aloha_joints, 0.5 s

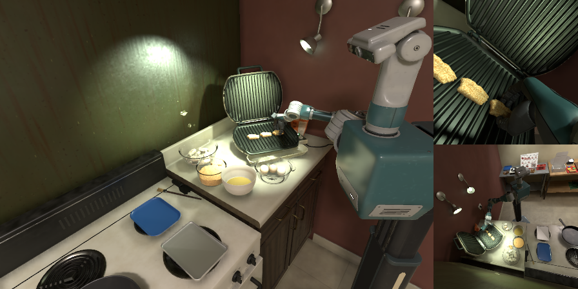R joints 116 137 -110 111 35 -66 55, 191 -686 95, 4 -15 -99, 30 -94 16, 21, tips 15 26 125, 24 62 126, 6 63 126, -10 40 64, -22 39 57. Torso joints 768. Base. Camera 394 557 714, 11 -87 -49, -99 -9 -7
[2.020, 2.385, -1.914, 1.930, 0.618, -1.146, 0.959, 0.22, 0.015, 0.026, 0.125, 0.024, 0.062, 0.126, 0.006, 0.063, 0.126, -0.010, 0.040, 0.064, -0.022, 0.039, 0.057, 0.768, 0.000, 0.000, 0.000]

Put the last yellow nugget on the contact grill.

[2.021, 2.380, -1.917, 1.927, 0.617, -1.145, 0.962, 0.07, 0.015, 0.031, 0.124, 0.024, 0.060, 0.125, 0.006, 0.061, 0.125, -0.010, 0.040, 0.063, -0.021, 0.039, 0.057, 0.768, 0.000, 0.000, 0.000]
